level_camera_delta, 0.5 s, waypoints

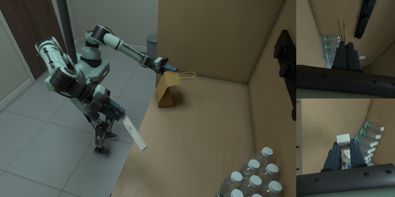R -107 540 493, 74 67 -6, 66 -72 21, 23. L 146 634 898, 73 -15 -67, -23 -97 -2, 6. Camera 801, 0 68 73, 100 0 0

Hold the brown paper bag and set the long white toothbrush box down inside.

R502448535538518491495 L492485499502500463494
